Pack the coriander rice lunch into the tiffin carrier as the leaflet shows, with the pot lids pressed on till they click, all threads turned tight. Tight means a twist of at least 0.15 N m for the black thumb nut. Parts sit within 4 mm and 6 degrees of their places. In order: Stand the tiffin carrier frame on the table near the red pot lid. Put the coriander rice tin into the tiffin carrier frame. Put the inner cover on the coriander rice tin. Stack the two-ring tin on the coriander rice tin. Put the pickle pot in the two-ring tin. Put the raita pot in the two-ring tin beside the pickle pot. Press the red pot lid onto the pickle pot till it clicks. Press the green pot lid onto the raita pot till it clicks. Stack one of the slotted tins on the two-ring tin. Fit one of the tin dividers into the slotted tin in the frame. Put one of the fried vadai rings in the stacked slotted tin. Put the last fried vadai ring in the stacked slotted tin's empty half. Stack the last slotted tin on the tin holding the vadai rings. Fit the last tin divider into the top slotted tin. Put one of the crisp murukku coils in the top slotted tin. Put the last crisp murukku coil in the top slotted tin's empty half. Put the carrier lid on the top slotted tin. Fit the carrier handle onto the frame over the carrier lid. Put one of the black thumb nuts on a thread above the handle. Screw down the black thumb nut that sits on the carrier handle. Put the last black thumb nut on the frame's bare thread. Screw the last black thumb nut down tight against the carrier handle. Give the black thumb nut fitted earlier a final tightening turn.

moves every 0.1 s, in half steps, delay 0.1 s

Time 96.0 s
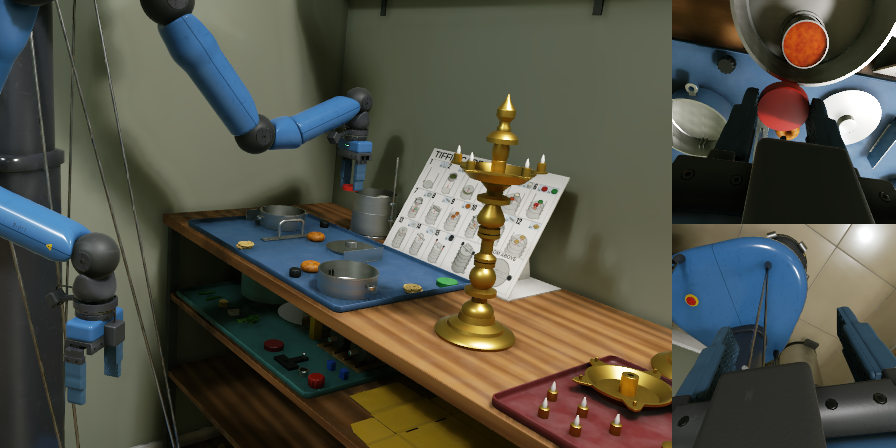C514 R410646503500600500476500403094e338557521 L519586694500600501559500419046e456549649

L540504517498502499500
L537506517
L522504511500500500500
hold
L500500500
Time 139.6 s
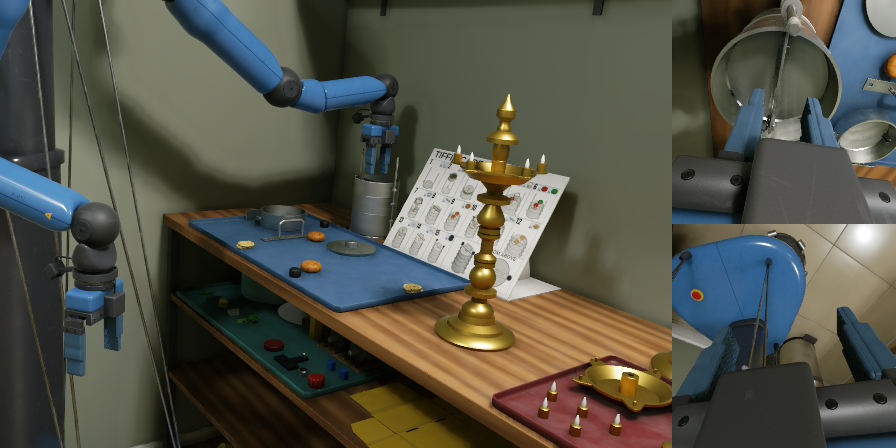C514 R410634503500600500476500403094e338545521 L532576700500600501419500442051e465526654

L439496451506500499500
L429502441506500499500
L427514437506500502500
L429528438506498502500
L433544443505498504500
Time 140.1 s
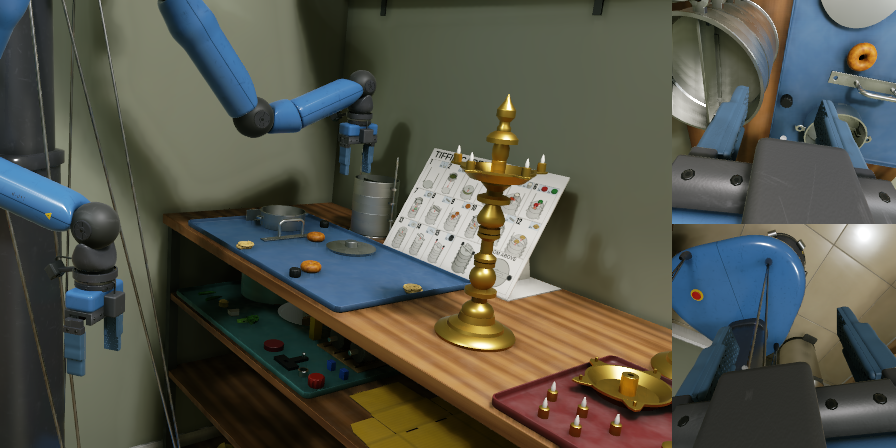C514 R409634503500600500476500403094e338545521 L515577686501600507419505442064e448545639

L439560448502500507500
L448568452501500508500
L456568458501500508500
L466558468501500508500
L475544479
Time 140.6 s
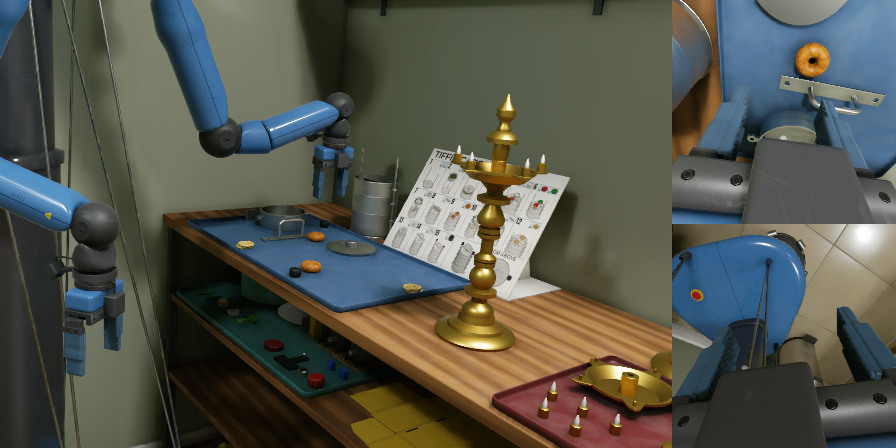C514 R409634503500600500476500403094e338545521 L500594673495599510419502442064e434553628

L482534484500498503500
L483530485500500503500
L488522489500500503500
L495510494
hold
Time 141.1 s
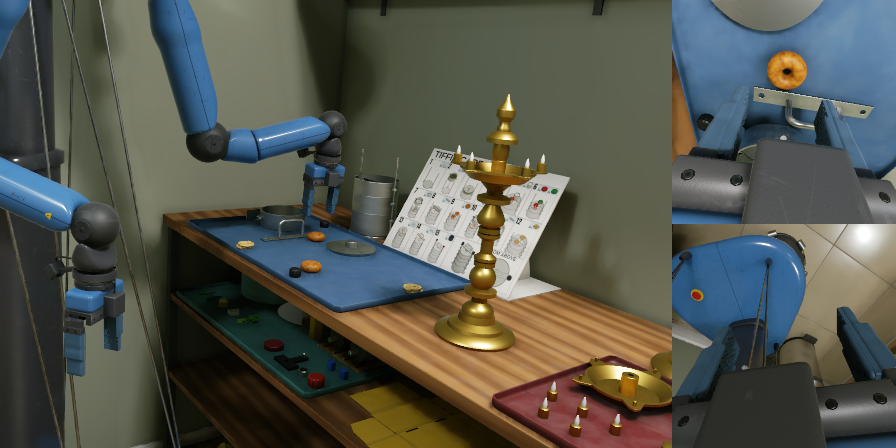C514 R409634503500600500476500403094e338545521 L496602669492599510419500441064e430554626

hold
L502522501
L503544500
L501552498
L500552500
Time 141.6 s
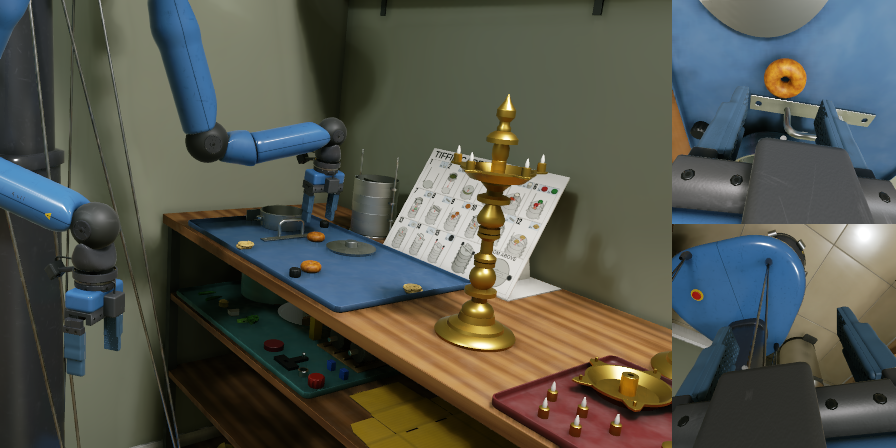C514 R409634503500600500476500403094e338545521 L496608669492599510419499441064e430554626

L499548502
L498538503
L499522502
hold
hold
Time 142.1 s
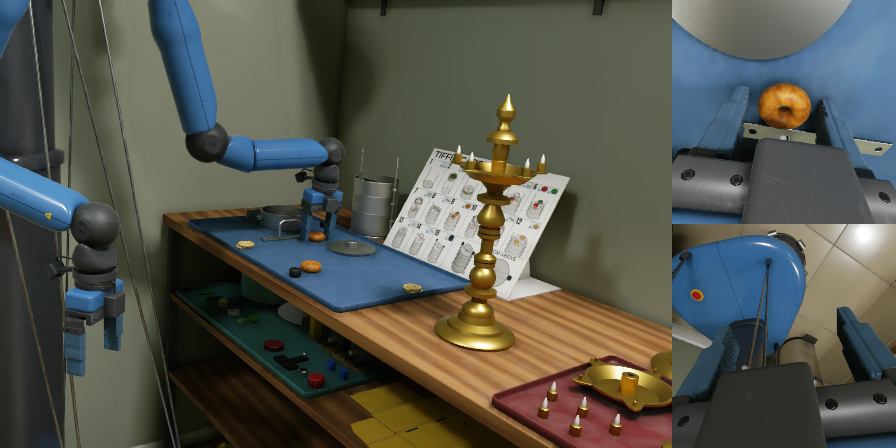C514 R409634503500600500476500403094e338545521 L496618669492599510419499441064e430554626

L500498500501500498480
hold
L500500500500500500500
hold
hold
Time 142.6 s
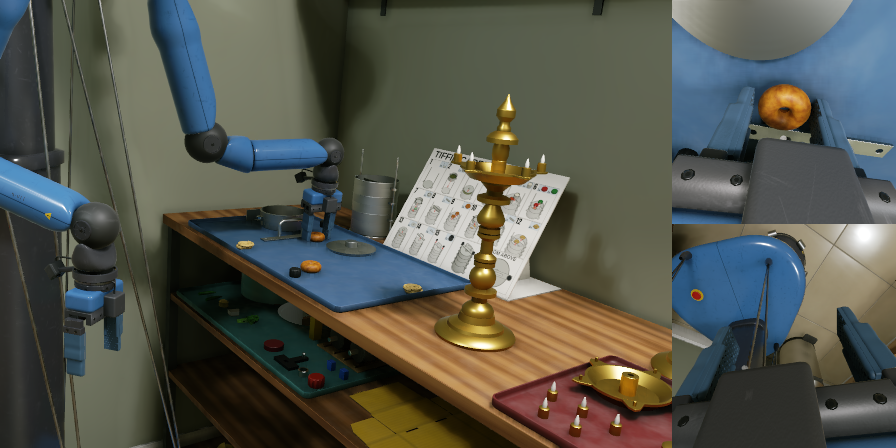C514 R409634503500600500476500403094e338545521 L496618669492599510419500441047e430554626

hold
hold
hold
L500482500
L502464501500496500500
L504462505500492497500
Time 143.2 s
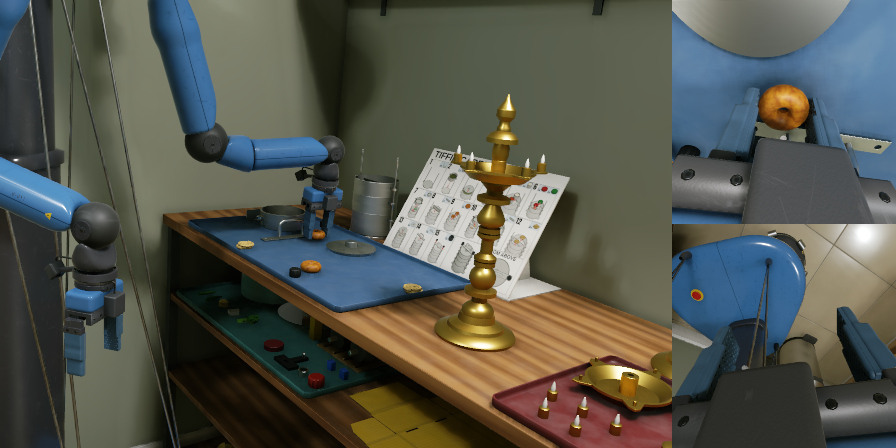C514 R409634503500600500476500403094e338545521 L496614669492599510420500440045e430554626

L507464508500486497500
L512456511500478497500
L517448515501470496500
L517448517500466493500
L517450517499466494500
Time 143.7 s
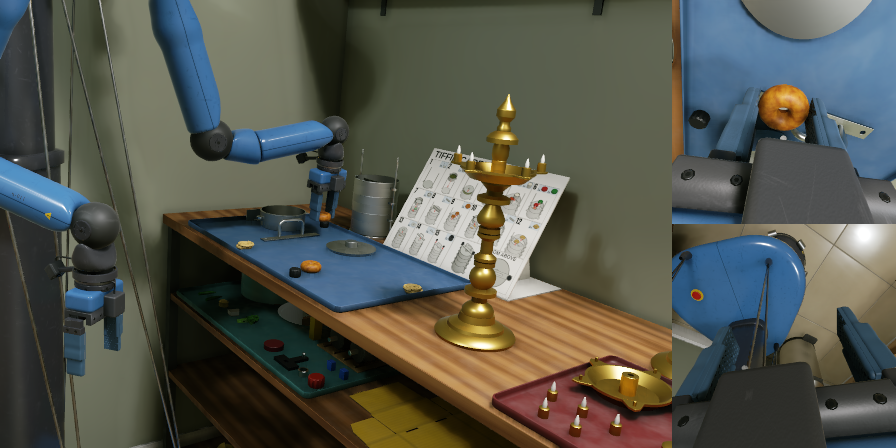C514 R409634503500600500476500403094e338545521 L499602672495599509436504423045e433553628

L520450520499464494500
L520454520499464494500
L520458520499464494500
L521460518501464496500
L521462518501464496500
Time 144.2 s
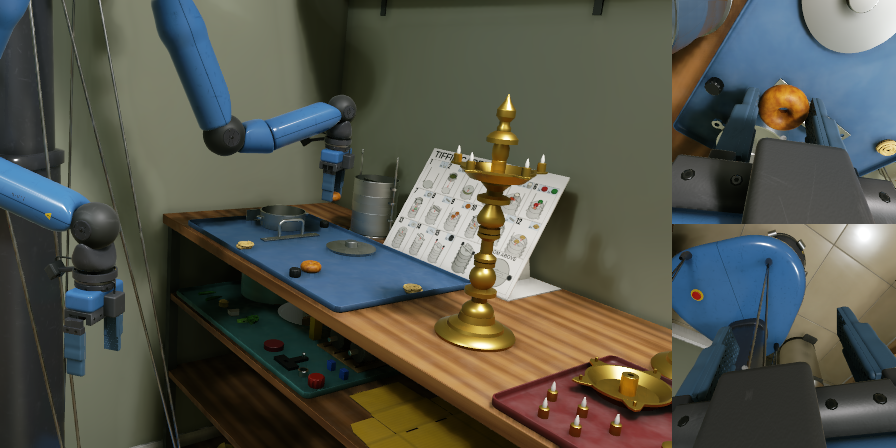C514 R409634503500600500476500403094e338545521 L505590678497600507466506406045e440550633

L520462520499464494500
L522464521498464496500
L523468522498466496500
L525470523498466496500
L525472523498464496500
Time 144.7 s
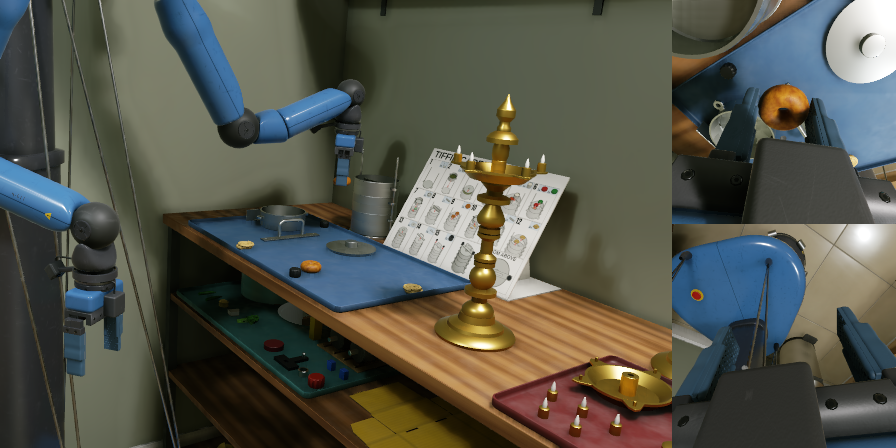C514 R409634503500600500476500403094e338545521 L511580684499600506499506400045e447545639

L527474525497464498500
L528478526496464499500
L528482526494464501500
L529486524495464504500
L531492525492466507500
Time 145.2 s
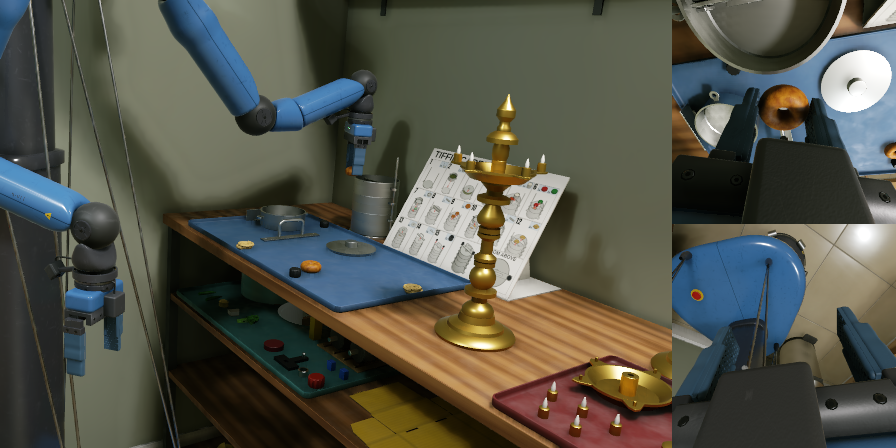C514 R409634503500600500476500403094e338545521 L518575690498600501531502405045e454539645

L530496527492468507500
L527500525494474508500
L525502521495478506500
L521504518496482505500
L518506516496486505500
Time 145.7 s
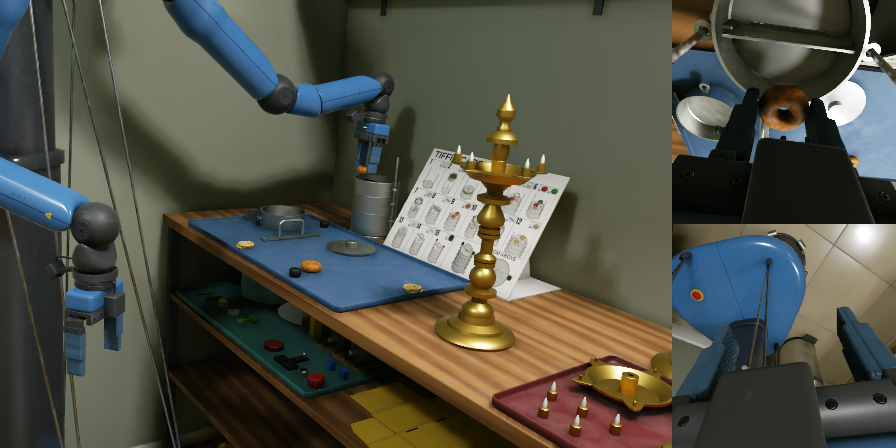C514 R410634503500600500476500403094e338545521 L527576697491599493556500417045e466524655

L513504509
hold
hold
hold
hold
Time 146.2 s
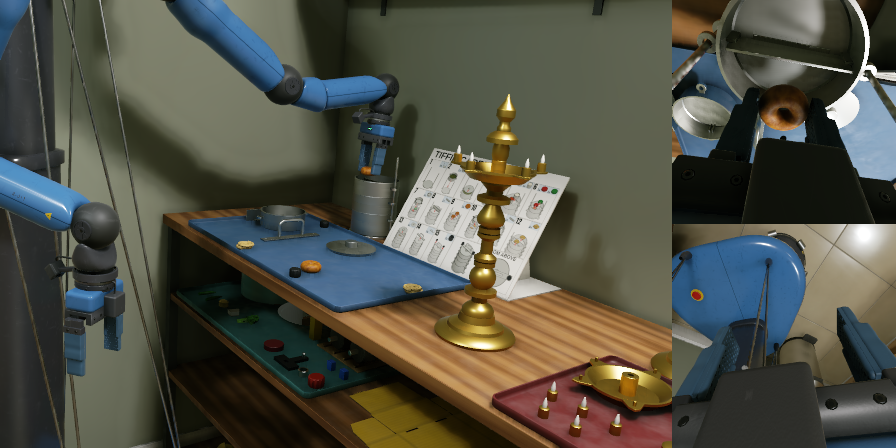C514 R409634503500600500476500403094e338545521 L528576698490599492558500419045e469520657

hold
L500512500
L500526500502500501500
L500536500
L500542500
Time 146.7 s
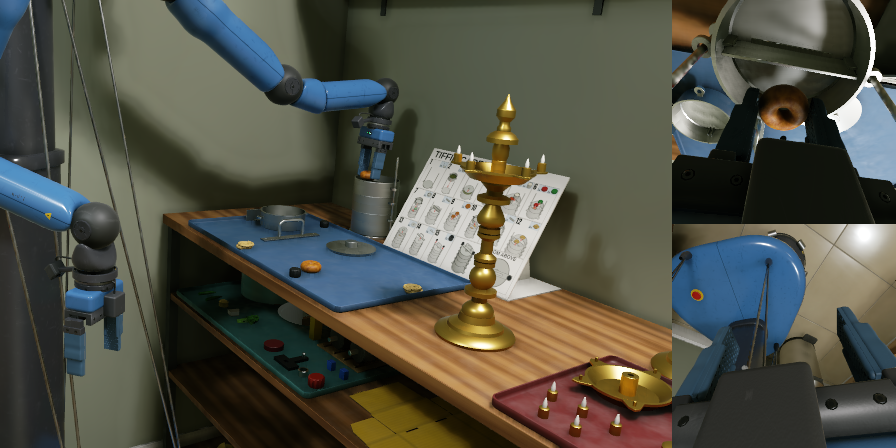C514 R409634503500600500476500403094e338545521 L528581698489599493558500419045e469520656

L498538499
L498528499
L500520500
L502514501
hold
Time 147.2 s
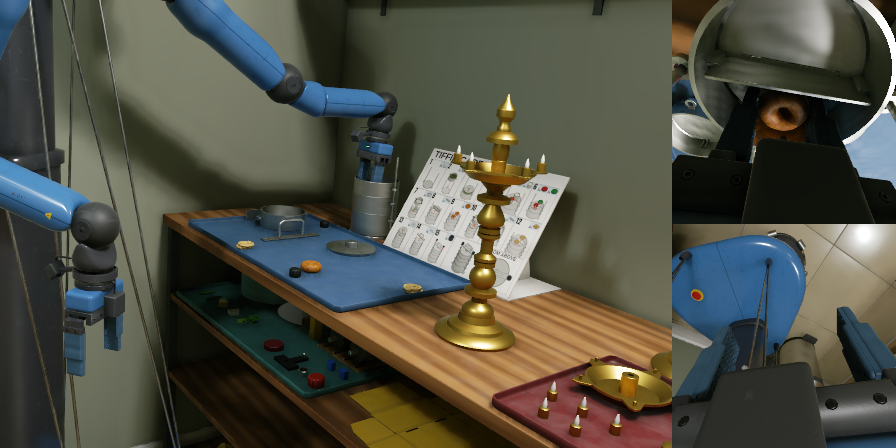C514 R409634503500600500476500403094e338545521 L528589698489599493558500419045e469519657

hold
hold
L498500499500500500506
hold
hold
hold
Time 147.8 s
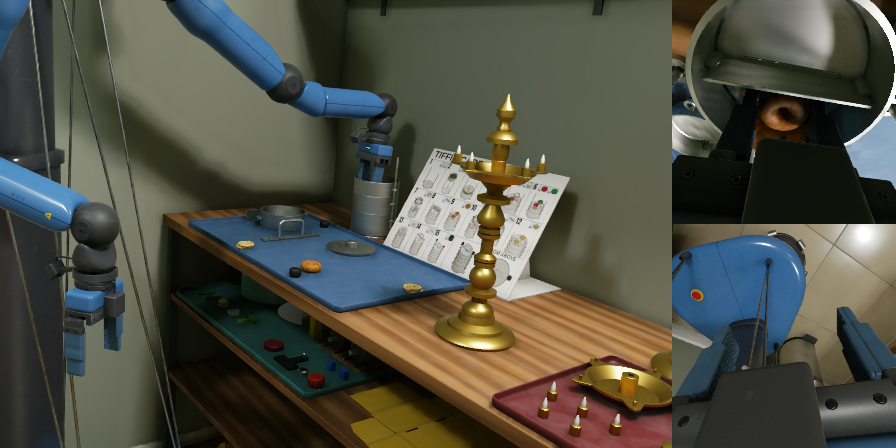C514 R409634503500600500476500403094e338545521 L528589698489599493558500419051e469519657

hold
hold
L500490500
L500474500
L500456500
L500444500
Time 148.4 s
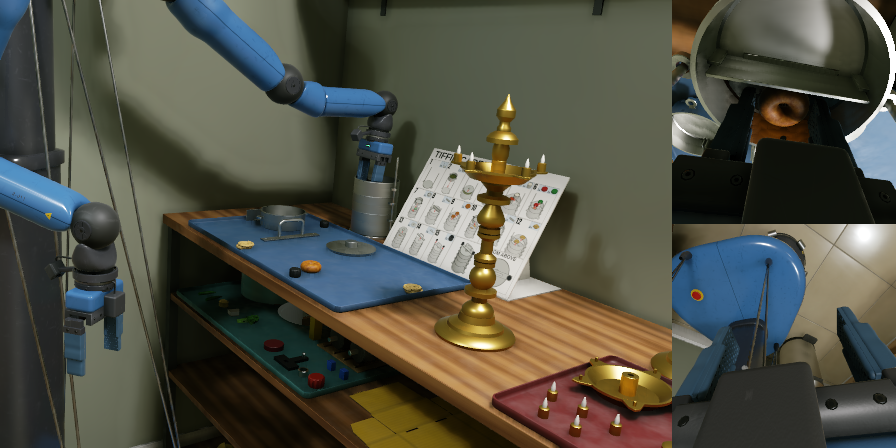C514 R410634503500600500476500403094e338545521 L528586698489599493558501419051e469520656

L498448496500500500513
L494466488500502497500
L488484472502506494500
L481490454504510488500
L473496435503512485500
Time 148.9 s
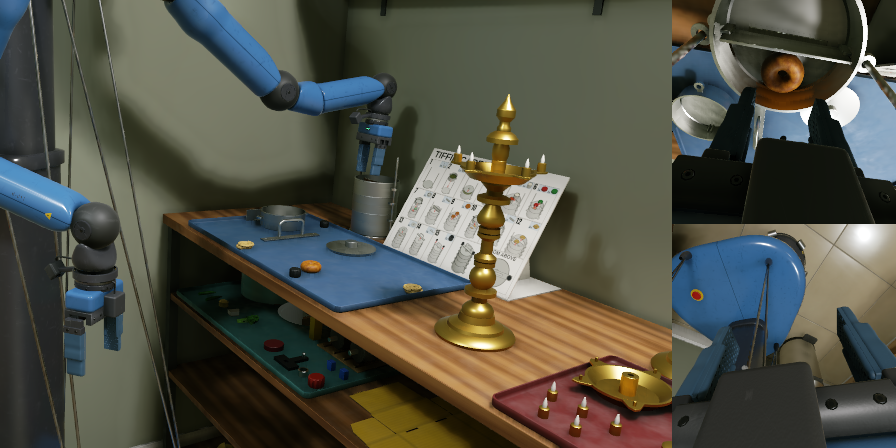C514 R409634503500600500476500403094e338545521 L526576694493600495555499417064e463529651

L466506418505514484500
L463514408505516484500
L463520406503516485500
L463524406502514491500
L463528406501512496500
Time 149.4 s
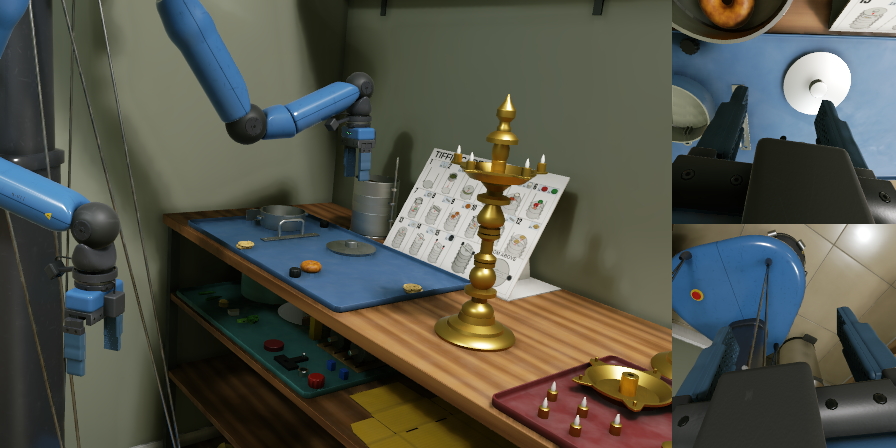C514 R409634503500600500476500403094e338545521 L517578671508600499543496410064e445548634

L461528407500510497500
L461528407500510497500
L461528407501512496500
L463530408502512494500
L463532411502512491500
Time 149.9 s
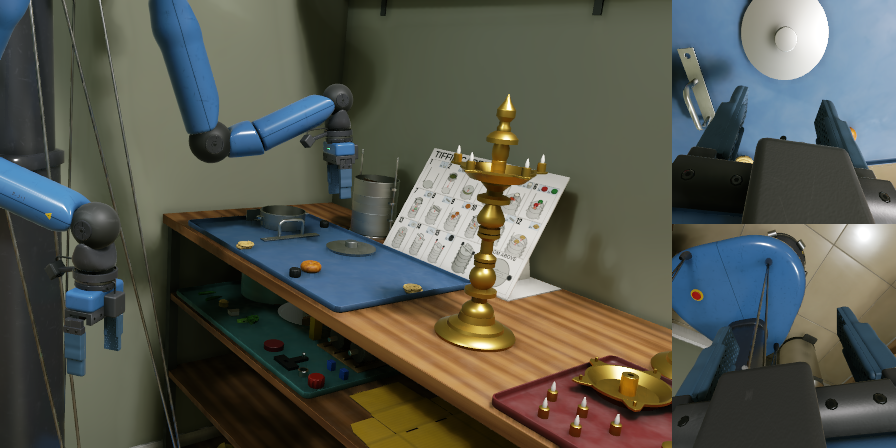C514 R410634503500600500476500403094e338545521 L507586645512599499533496406064e426555620

L463534411503514490500
L465534410505514489500
L466534411505514489500
L468534415504512488500
L469532418503512490500
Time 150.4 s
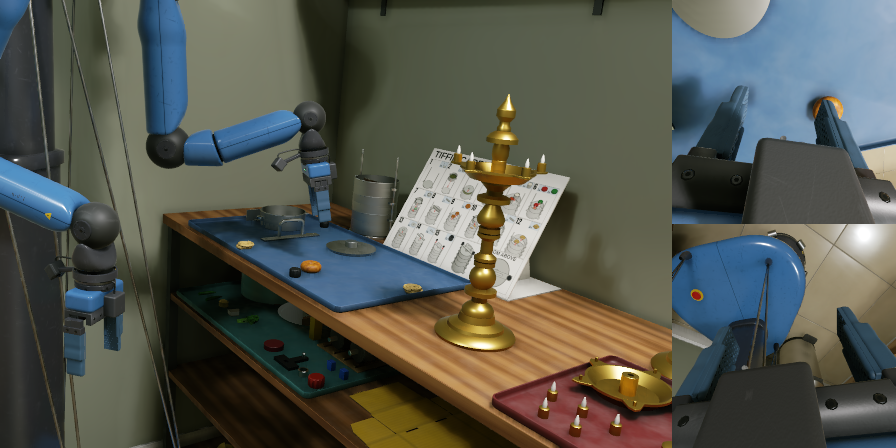C514 R409634503500600500476500403094e338545521 L497595620521598502521498402064e405557614

L472528430503512492500
L479522447502508494500
L487516461502506494500
L489512467501506496500
L492508477501504498500
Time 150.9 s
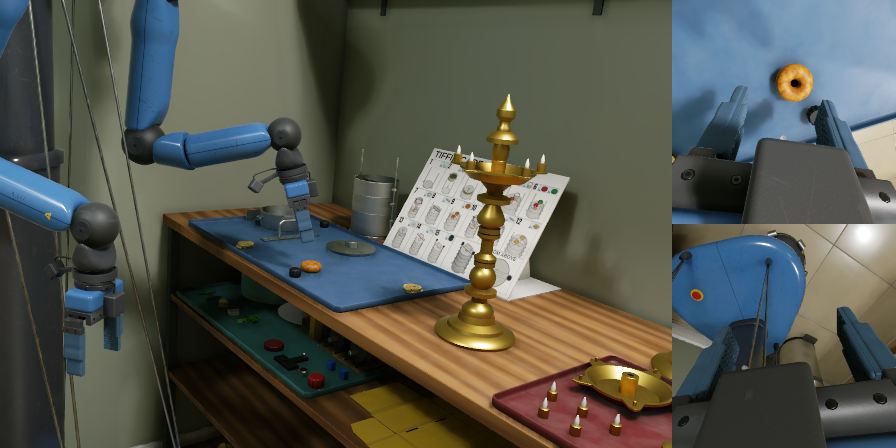C514 R409634503500600500476500403094e338545521 L491602605529596503512500401064e396557617

L495504489
hold
hold
L509520502
L518542503500500497500
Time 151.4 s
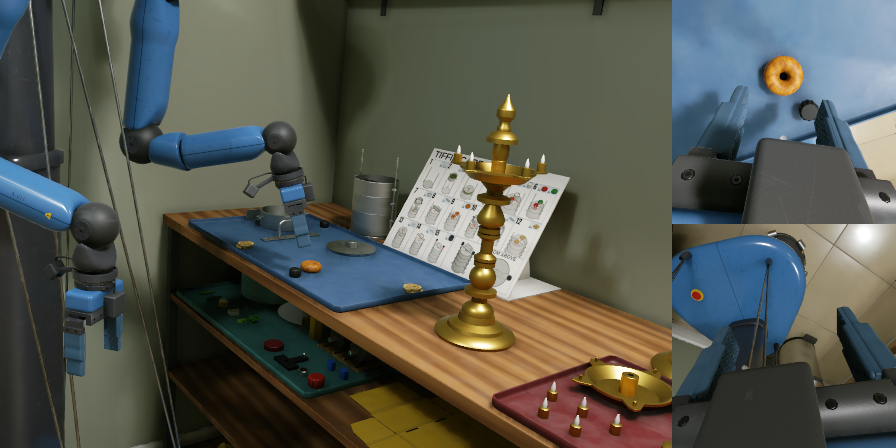C514 R409634503500600500476500403094e338545521 L490603602529596503511500401064e396557617

L521550505
L521550505
L518544503
L512536501
L507520500
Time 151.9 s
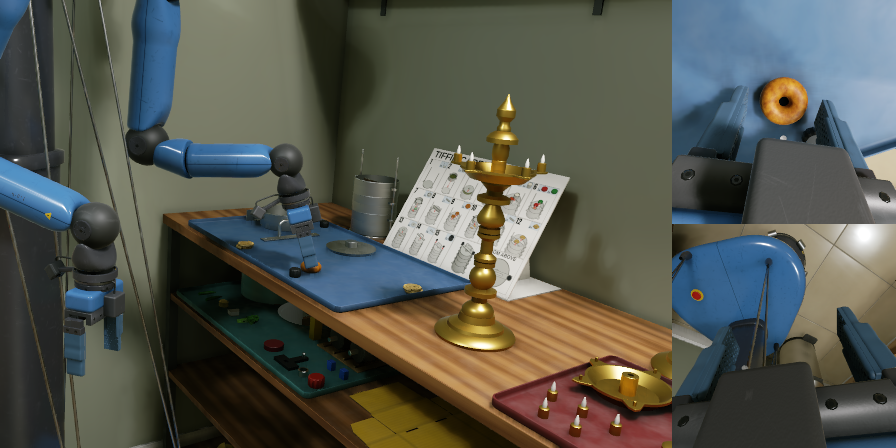C514 R409634503500600500476500403094e338545521 L495616604530595503511500401064e399557616

L503506500
hold
L497498500500500500480
hold
L500500500
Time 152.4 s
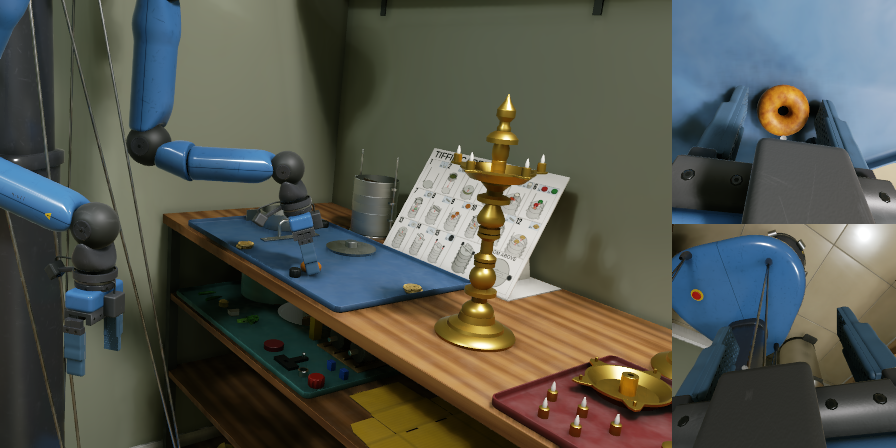C514 R409634503500600500476500403094e338545521 L496618604530595503511500401063e400557616

hold
hold
hold
L502486501
L503472502500500500497
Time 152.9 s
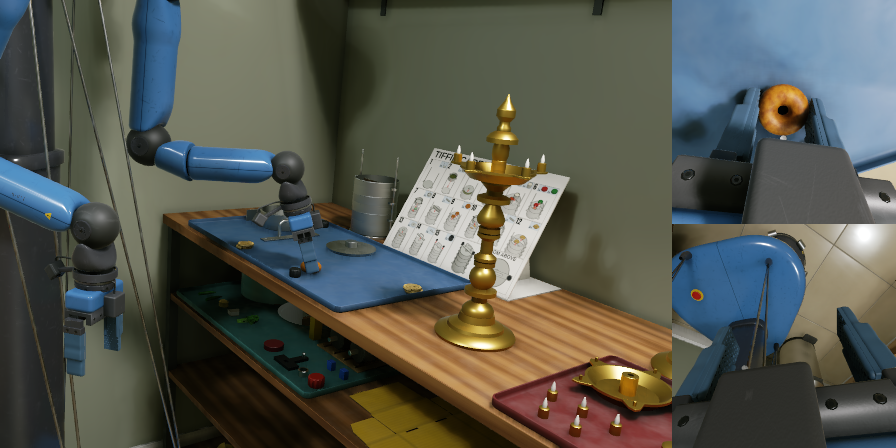C514 R409634503500600500476500403094e338545521 L496617604530595503511500401044e400557616

L508474506
L513482509
L521486515500498500500
L526488519
L526490519
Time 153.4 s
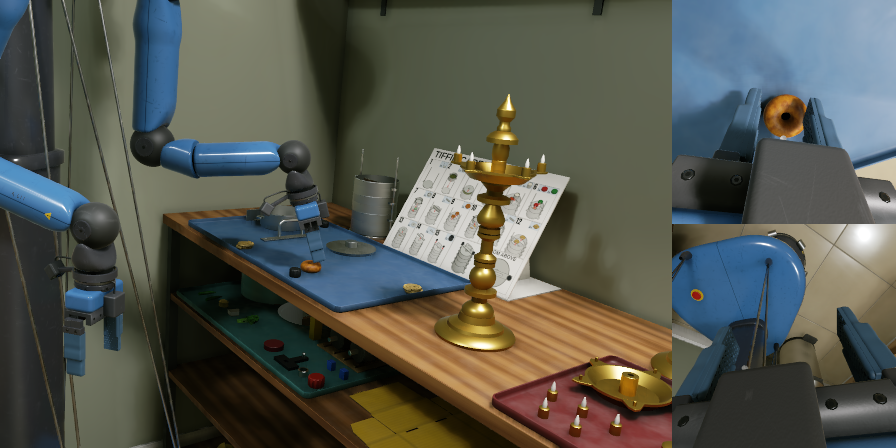C514 R409634503500600500476500403094e338545521 L500612606530595503512500401041e402557615

L521492515500498500500
L511494508
L503498502500500500503
L500500500
hold
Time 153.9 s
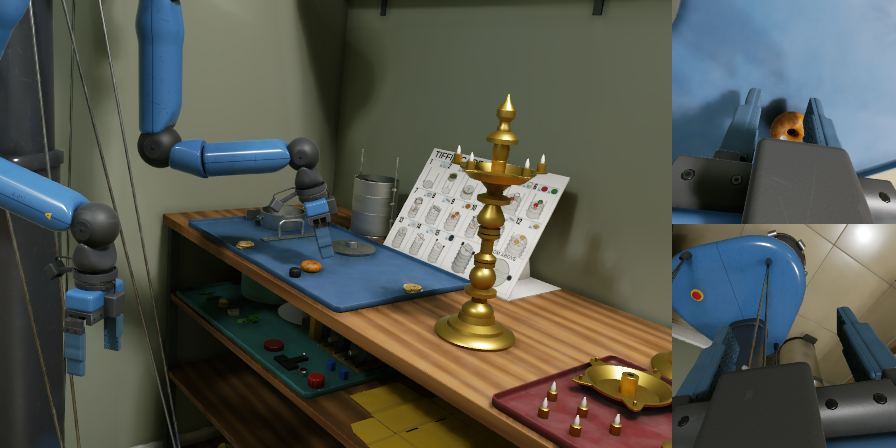C514 R409634503500600500476500403094e338545521 L503610609530595503513500401041e406557615

hold
hold
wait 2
B501500504
B505498517
B510495533
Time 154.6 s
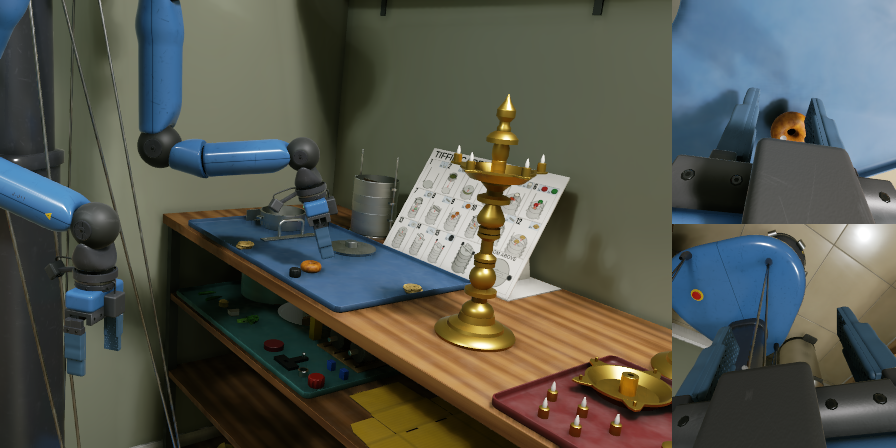C514 R410634503500600500477500403094e339545519 L503610610530595504514500401044e406557615

B515493548
B518492559
B520491565
B519491564
B518492559
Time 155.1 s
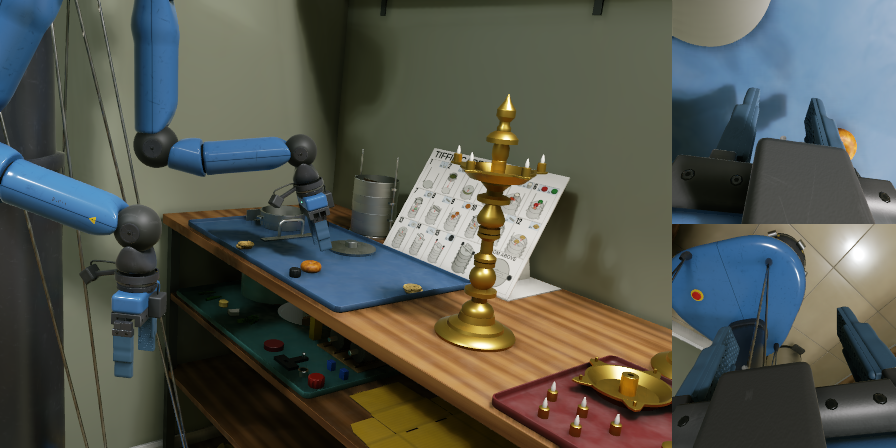C514 R431634506500600500498500400094e359545506 L500611629528595510534500406044e403557614

B515493549
B510495535
B504498518
hold
hold
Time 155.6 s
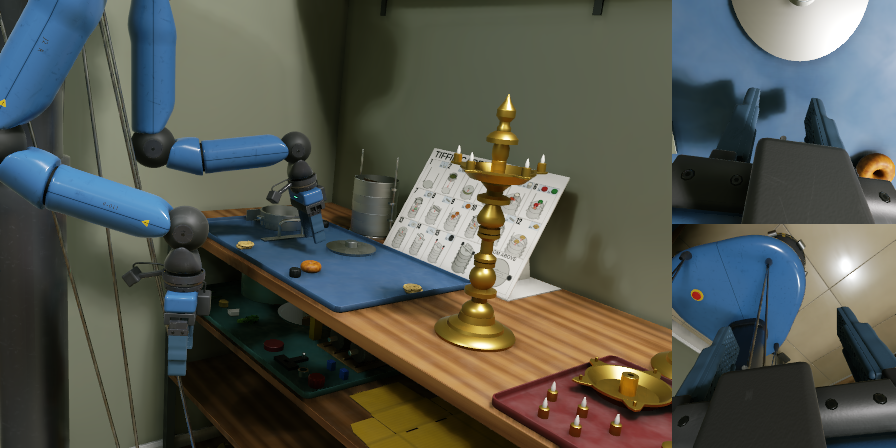C514 R444634510500600500511500401094e370545502 L496611642527595514546500411044e402557614

hold
hold
hold
L509490511
L514478522500498500500
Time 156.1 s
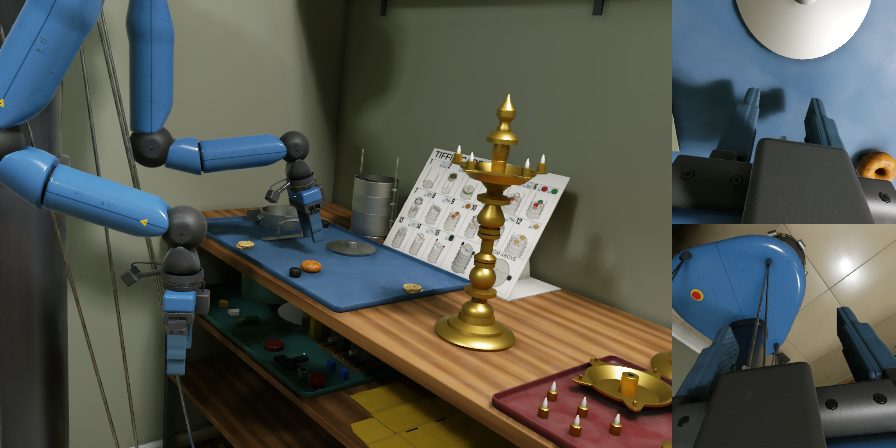C514 R443634510500600500511500401094e370545502 L495610642527595514546500411044e403557614

L516472528
L520468530502498499500
L527458540502496499500
L535446553
L541440562499496498500
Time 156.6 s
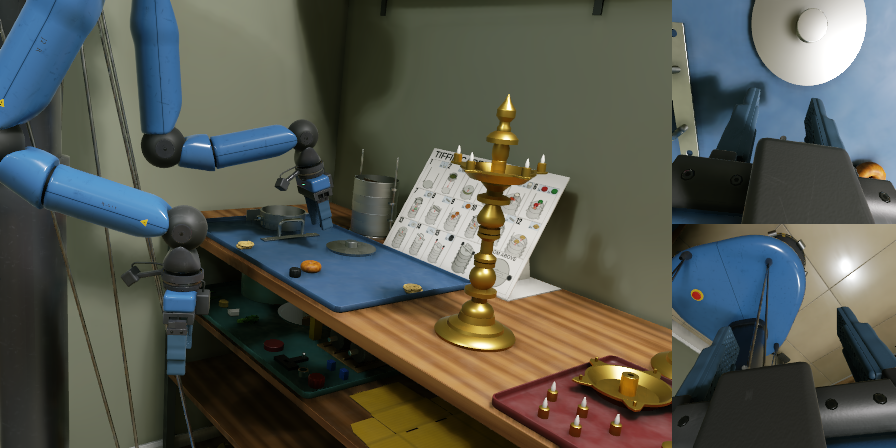C514 R443634510500600500511500401094e370545502 L501601651527595515548500412044e412557617

L544438567501494497500
L545438568502494499500
L545438568
L545440568502496499500
L548446569502494499500
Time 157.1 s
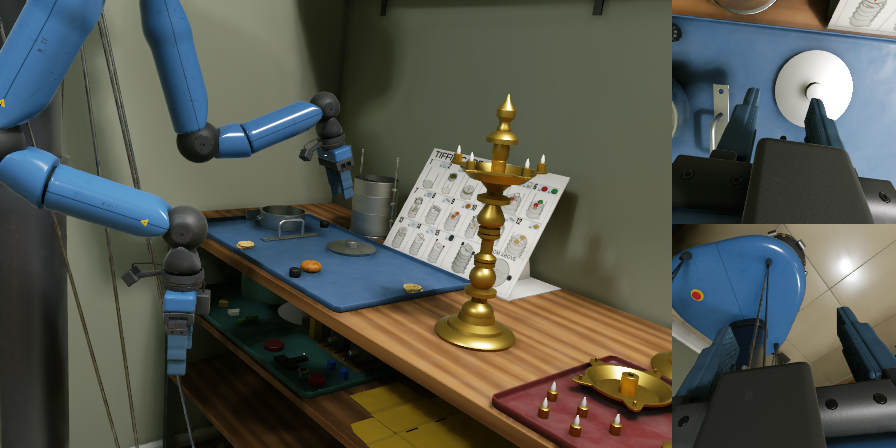C514 R443634510500600500511500401094e370545502 L514584669528595516552499414044e431552628

L552454574500494500500
L554464577500494500500
L556478580
L556492580501496502500
L555500576499496503500
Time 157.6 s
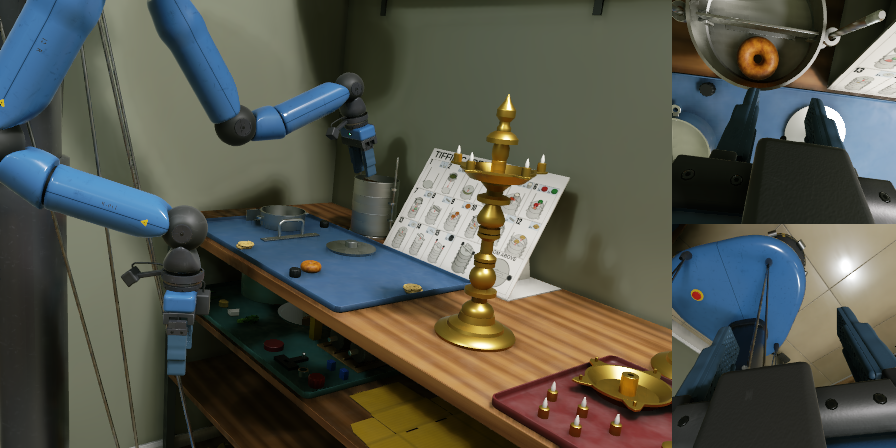C514 R443634510500600500511500401094e370545502 L528574691527595517556499417044e449540642

L553504568498496501500
L542504552
L532504537502498499500
L525504527
L522502522500498500500
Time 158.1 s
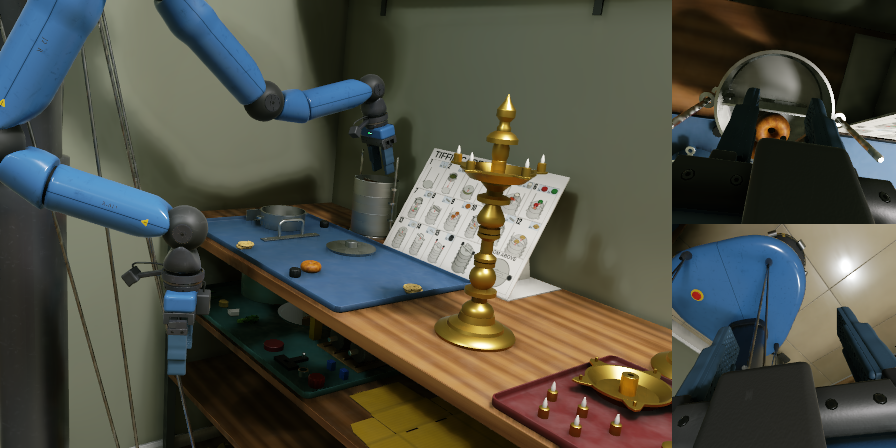C514 R443634510500600500511500401094e370545502 L540576706525595517558500419044e460528652

L513502513
L505500504
hold
hold
L488498489500502500520
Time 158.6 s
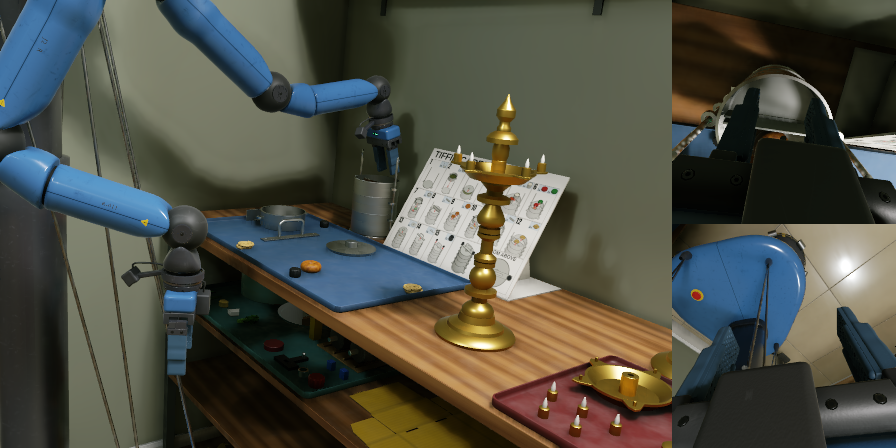C514 R443634510500600500511500401094e370545502 L543576708525595517559499419044e462525653

L476496478500504500500
L467496469
L463494462500504500500
L453496444500506500500
L446500426501506502500
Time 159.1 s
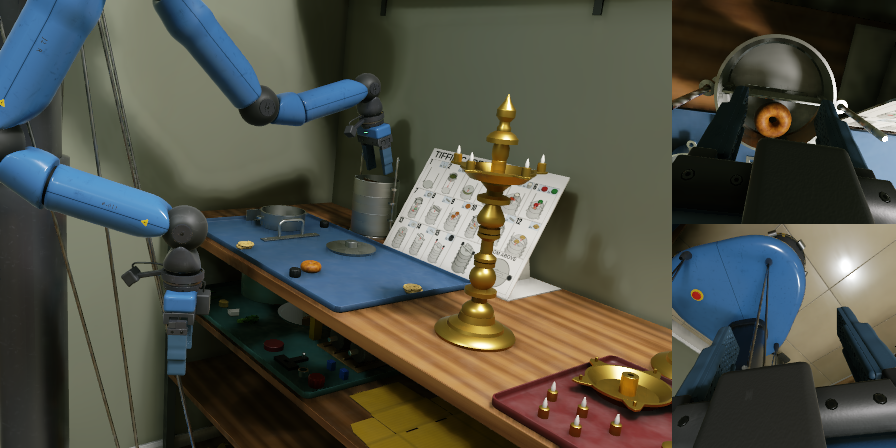C514 R443634510500600500511500401094e370545502 L533575698526595516555499417064e453536646

L445508414499506503500
L449514409498506501500
L454520406498506501500
L456526405500508500500
L458530405500508500500
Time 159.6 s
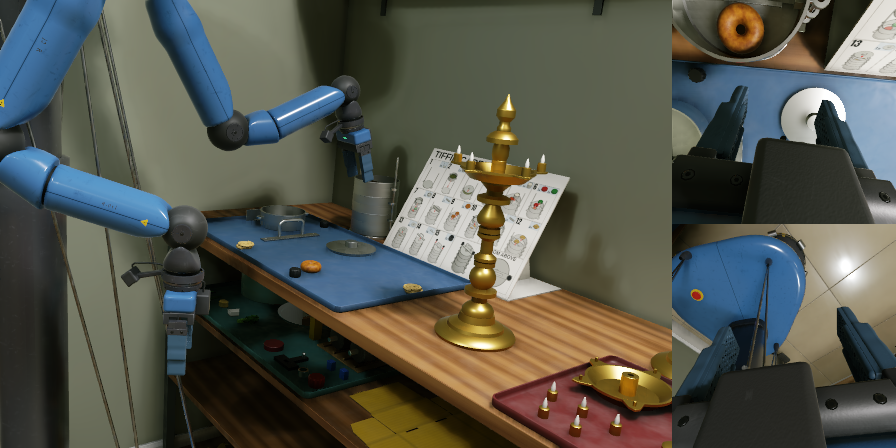C514 R443634510500600500511500401094e370545502 L520579673526595515550500413064e437550631

L458530405498506501500
L460530404498506501500
L461532406500506500500
L461532406500506500500
L460532404498506501500
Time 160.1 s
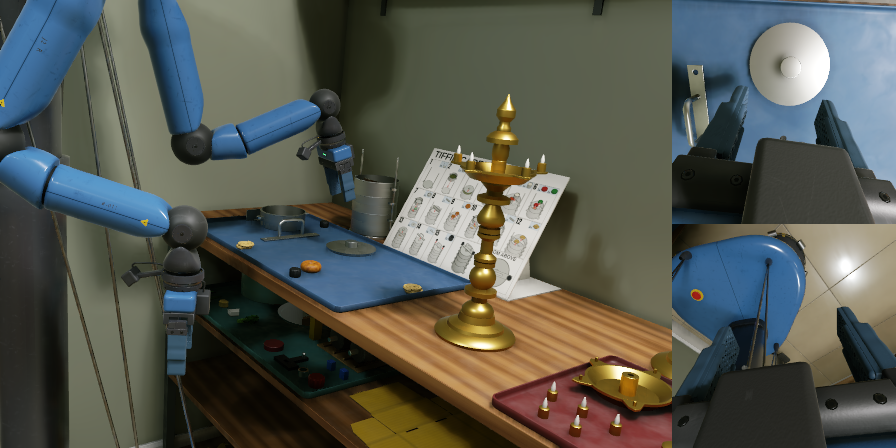C514 R443634510500600500511500401094e370545502 L509587647527595514545500411064e420556618

L461532406498506501500
L461532406500506500500
L461532406500506500500
L464532406498506501500
L463532409498506501500
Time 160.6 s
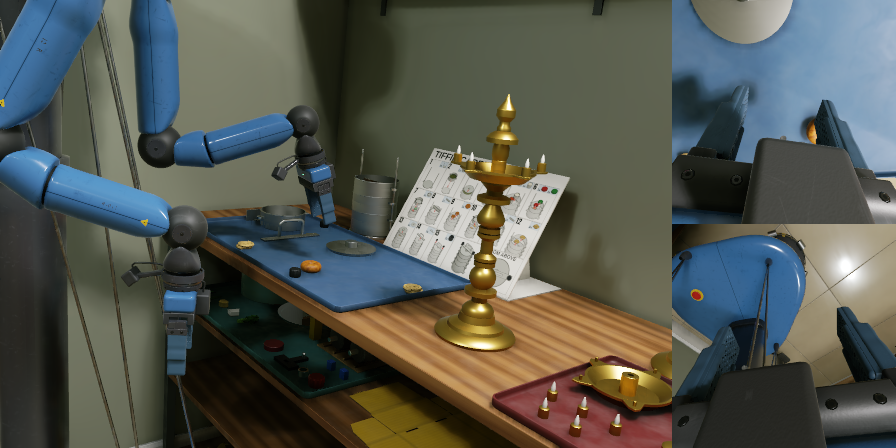C514 R443634510500600500511500401094e370545502 L498596621527595513540501408064e404557614

L465528415500506500500
L473522434
L481516450497504499500
L484514462
L489510469
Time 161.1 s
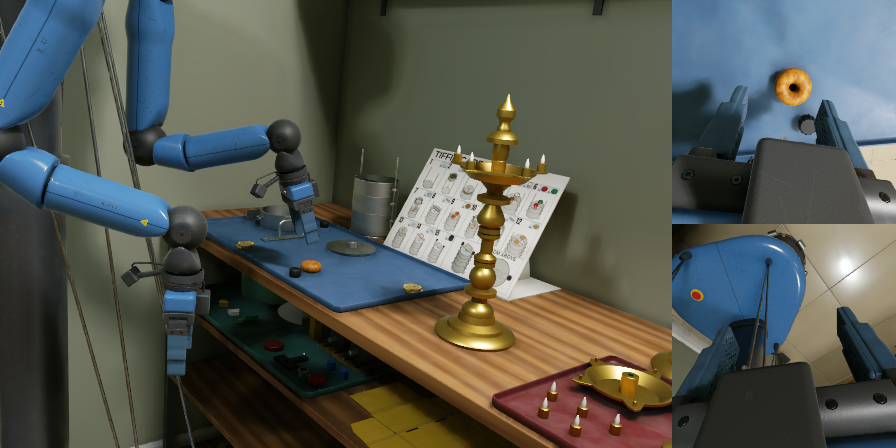C514 R443634510500600500511500401094e370545502 L491602604528595512537501407064e398557616

L495506482
L498502494500502500500
hold
hold
L508520504498500501500
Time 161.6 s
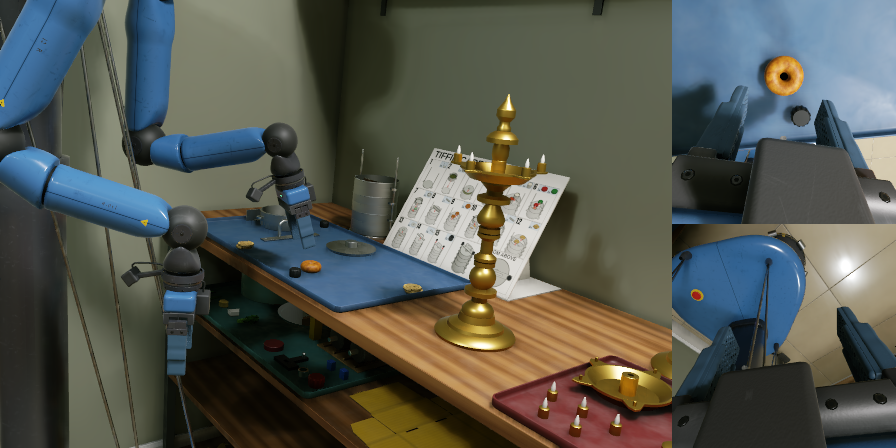C514 R443634510500600500511500401094e370545502 L490602602528595511536501407064e397557616

L517540508
L520550508
L520550508
L516544509
L511536505
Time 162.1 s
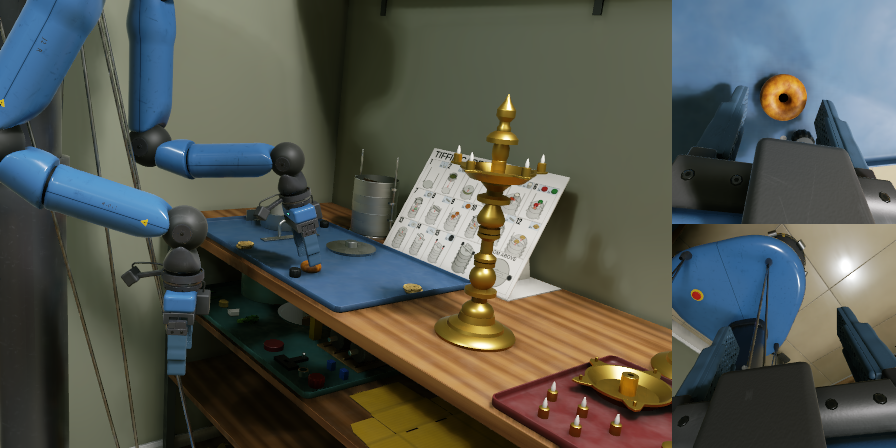C514 R443634510500600500511500401094e370545502 L495615604527596511536500407064e401557615

L506520501
hold
hold
L500500500500498500497
L500500500500498500496
hold
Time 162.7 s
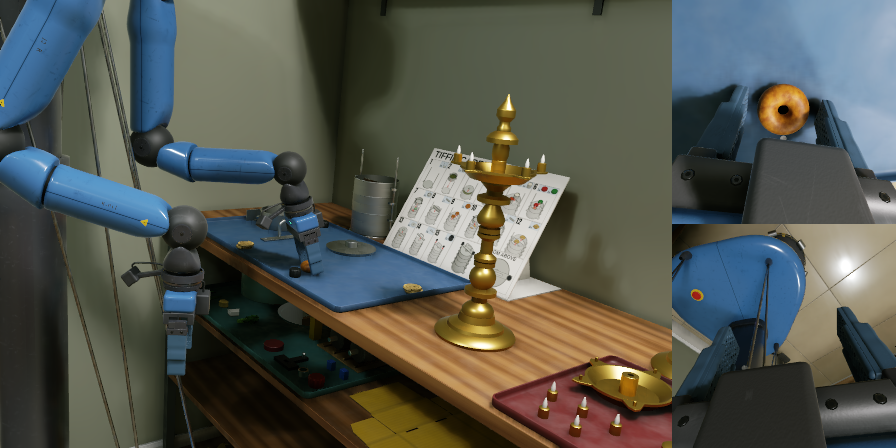C514 R443634510500600500511500401094e370545502 L496618604527596511537500407064e402557615

hold
hold
L500500500500502500497
hold
L500500500500500500497
